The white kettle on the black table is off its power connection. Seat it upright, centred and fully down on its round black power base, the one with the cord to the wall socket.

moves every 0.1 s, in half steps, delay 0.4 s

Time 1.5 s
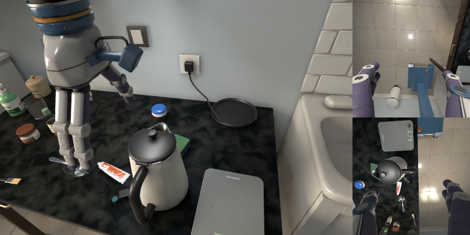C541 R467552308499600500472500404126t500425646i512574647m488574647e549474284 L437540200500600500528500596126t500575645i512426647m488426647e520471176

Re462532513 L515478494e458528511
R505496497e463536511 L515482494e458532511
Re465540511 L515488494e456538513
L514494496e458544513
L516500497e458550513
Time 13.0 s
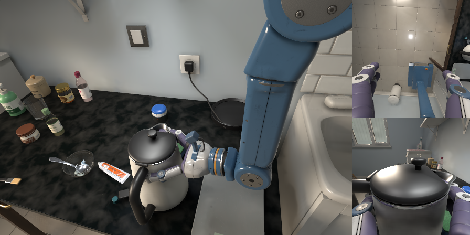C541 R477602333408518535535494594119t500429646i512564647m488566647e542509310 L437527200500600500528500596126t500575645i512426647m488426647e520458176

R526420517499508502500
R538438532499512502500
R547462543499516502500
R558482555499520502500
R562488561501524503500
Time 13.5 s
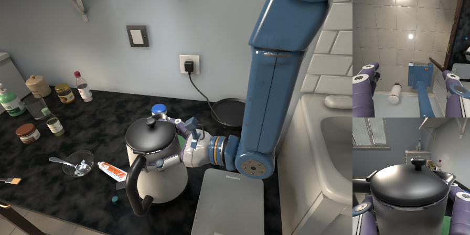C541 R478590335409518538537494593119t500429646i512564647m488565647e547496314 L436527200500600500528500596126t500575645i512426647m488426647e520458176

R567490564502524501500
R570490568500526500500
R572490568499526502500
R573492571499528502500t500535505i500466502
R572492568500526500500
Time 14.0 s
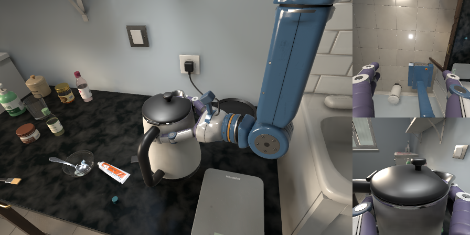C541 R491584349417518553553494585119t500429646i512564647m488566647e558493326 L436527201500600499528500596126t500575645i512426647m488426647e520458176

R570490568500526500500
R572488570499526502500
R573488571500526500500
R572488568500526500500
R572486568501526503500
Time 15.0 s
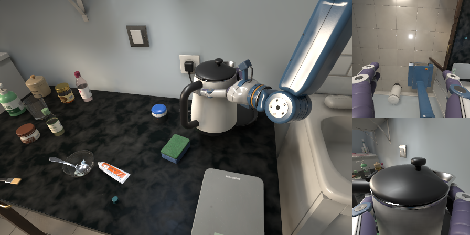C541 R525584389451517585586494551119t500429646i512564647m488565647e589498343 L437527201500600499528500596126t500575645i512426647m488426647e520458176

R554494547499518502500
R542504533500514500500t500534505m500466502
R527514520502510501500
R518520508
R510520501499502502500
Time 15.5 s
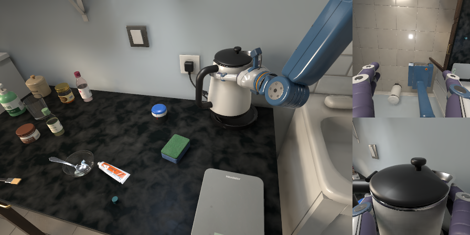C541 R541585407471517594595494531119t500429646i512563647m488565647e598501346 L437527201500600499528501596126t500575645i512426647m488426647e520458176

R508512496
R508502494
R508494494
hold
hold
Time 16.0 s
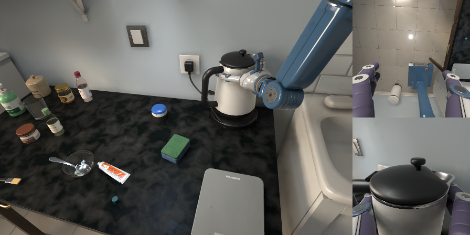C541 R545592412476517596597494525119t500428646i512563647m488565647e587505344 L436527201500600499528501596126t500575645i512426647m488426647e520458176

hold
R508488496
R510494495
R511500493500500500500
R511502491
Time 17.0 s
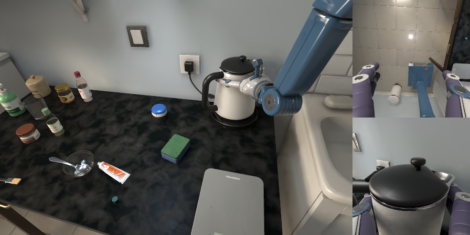C541 R546596412477517596597494525119t500428646i512563647m488564647e582508342 L437527201500600499528501596126t500575645i512426647m488426647e520458176

hold
R509506499t500525505i500475502m500475502
Rt500508503i500491502m500491502
R508508496t500499500i500501500m500501500
R507510498t500497500i500503500m500503500
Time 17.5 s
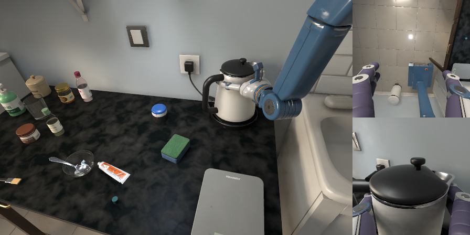C541 R546598411477517596597494525119t500428646i512563647m488565647e581509342 L437527200500600500528500596126t500575645i512426647m488426647e520458176

R509510499t500496499i500504500m500504500
R509506499t500484491i500520493m500518493
R509502499t500483489i500522491m500519492
R509500499t500487491i500515493m500514493
R506500500t500499499i500505497m500505497
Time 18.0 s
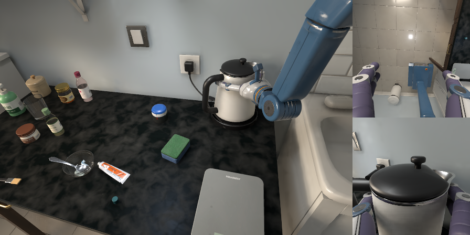C541 R546599411476517596597495525126t500424645i512567647m488568647e579510341 L437527200500600500528500596126t500575645i512426647m488426647e520458176

R507500498t500504502
R509498484
R513494466
R519490449t500501501
R521486435
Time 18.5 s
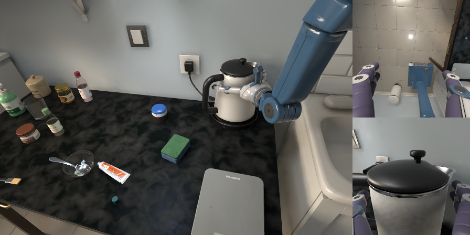C541 R546601411476517596597495525126t500409636i512586639m488586639e578511340 L437527200500600500528500596126t500575645i512426647m488426647e520458176

R525480424
R526474422
R525470426
R522468434
R521472450
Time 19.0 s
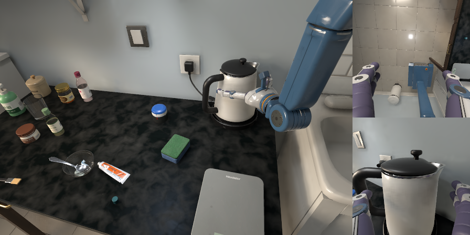C541 R549599398477518596597495525126t500413638i512586639m488586639e580508341 L437527200500600500528500596126t500575645i512426647m488426647e520458176

R518476466
R511484485
R508492496
hold
hold
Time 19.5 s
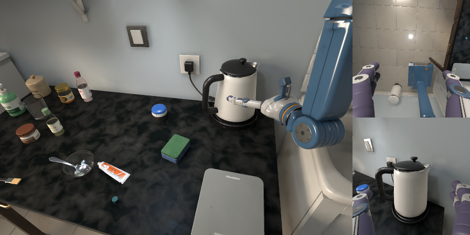C541 R553593380477518596597494525126t500413638i512586639m488586639e584505343 L437527200500600500528500596126t500575645i512426647m488426647e520458176

hold
hold
hold
hold
hold
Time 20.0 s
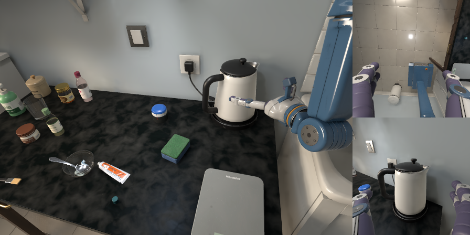C541 R554592379477517596597494525126t500413638i512586639m488586639e584504343 L437527200500600500528500596126t500575645i512426647m488426647e520458176

hold
hold
hold
hold
hold
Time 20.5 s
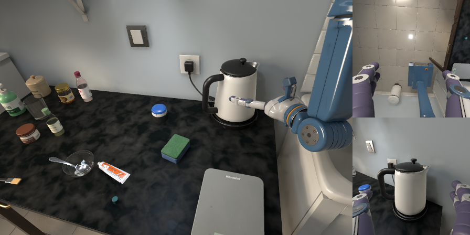C541 R554592379477517596597494525126t500413638i512586639m488586639e584504343 L437527200500600500528500596126t500575645i512426647m488426647e520458176

hold
hold
hold
hold
hold
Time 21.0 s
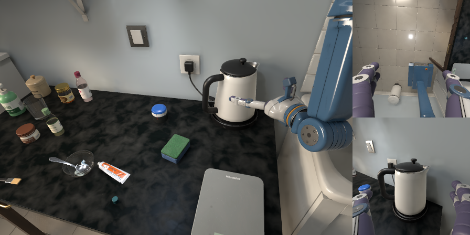C541 R554592379477517596597494525126t500413638i512586639m488586639e584504343 L437527200500600500528500596126t500575645i512426647m488426647e520458176

done
